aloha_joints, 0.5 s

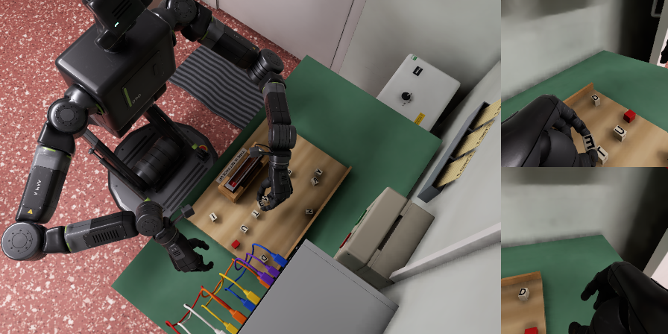R joints 72 68 -73 121 -139 65 -72, 517 -262 941, 31 43 -85, 81 -59 0, 19, tips 15 23 124, 15 71 125, 6 43 74, -10 40 66, -22 39 60. L joints 58 21 -50 88 62 -61 32, 545 -33 904, -19 -48 -86, -90 44 -5, 8, tips 15 -30 124, 16 -62 126, 7 -44 65, -10 -41 57, -22 -41 52. Torso joints 264. Base. Camera 724 -406 2246, -19 31 -93, 80 60 3
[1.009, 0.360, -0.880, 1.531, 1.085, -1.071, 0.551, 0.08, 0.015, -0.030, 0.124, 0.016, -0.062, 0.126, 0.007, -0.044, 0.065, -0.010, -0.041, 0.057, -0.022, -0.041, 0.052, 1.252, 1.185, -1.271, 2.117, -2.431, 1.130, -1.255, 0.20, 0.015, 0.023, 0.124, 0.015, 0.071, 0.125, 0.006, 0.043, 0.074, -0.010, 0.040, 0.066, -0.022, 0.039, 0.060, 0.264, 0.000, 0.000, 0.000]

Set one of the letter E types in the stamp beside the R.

[0.753, 0.683, -0.770, 2.196, 0.688, -1.210, 1.168, 0.00, 0.016, -0.042, 0.120, 0.017, -0.051, 0.122, 0.007, -0.045, 0.062, -0.010, -0.042, 0.056, -0.022, -0.042, 0.051, 1.251, 1.185, -1.272, 2.113, -2.430, 1.128, -1.257, 0.20, 0.016, 0.022, 0.124, 0.015, 0.071, 0.125, 0.006, 0.043, 0.074, -0.010, 0.040, 0.066, -0.021, 0.039, 0.060, 0.264, 0.000, 0.000, 0.000]
